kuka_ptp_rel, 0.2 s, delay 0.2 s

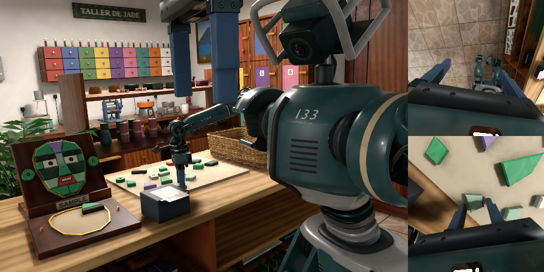R joints 78 119 -95 111 -90 74 0, 202 -569 34, 0 0 -100, -14 -99 0, 45. L joints -28 141 58 82 134 -109 37, 409 253 423, 0 0 -100, 0 -100 0, 110. Torso joints 377. Base. Camera 528 572 438, -35 -92 -19, -93 36 -5

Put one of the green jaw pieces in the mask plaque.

R: PTP_REL {A1 -0.05, A2 -0.09, A3 -0.19, A4 -0.07, A5 -0.06, A6 -0.23, A7 0.03}
R: GRIP(2.9)
